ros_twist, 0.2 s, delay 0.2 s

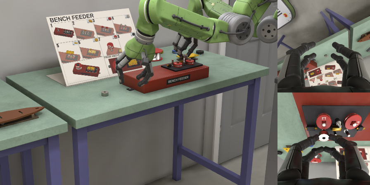R 514 -3 100, 34 1 -94, -3 100 0, 22, tips 18 -18 146, 18 20 146, -18 6 142, -18 -6 142. L 241 481 144, 40 3 -91, 42 88 22, 44, tips 18 30 147, 18 -30 147, -18 -30 147, -18 30 146. Base. Camera -848 1285 569, 75 -58 -33, -61 -79 0

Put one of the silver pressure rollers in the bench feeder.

right_twist: {linear: {x: 0.000, y: -0.003, z: -0.031}, angular: {x: 0.00, y: 0.00, z: 0.00}}
right_gripper: {position: 0.007}
right_thumb: {thumb_x: 0.000, thumb_y: 0.000, thumb_z: 0.000}
right_index: {index_x: 0.000, index_y: 0.000, index_z: 0.000}
right_middle: {middle_x: 0.000, middle_y: 0.000, middle_z: 0.000}
right_ring: {ring_x: 0.000, ring_y: 0.000, ring_z: 0.000}
left_twist: {linear: {x: 0.000, y: 0.000, z: 0.000}, angular: {x: 0.00, y: 0.00, z: 0.00}}
left_gripper: {position: 0.044}
left_thumb: {thumb_x: 0.000, thumb_y: 0.000, thumb_z: 0.000}
left_index: {index_x: 0.000, index_y: 0.000, index_z: 0.000}
left_middle: {middle_x: 0.000, middle_y: 0.000, middle_z: 0.000}
left_ring: {ring_x: 0.000, ring_y: 0.000, ring_z: 0.000}
cmd_vel: {linear: {x: 0.000, y: 0.000}, angular: {z: 0.00}}
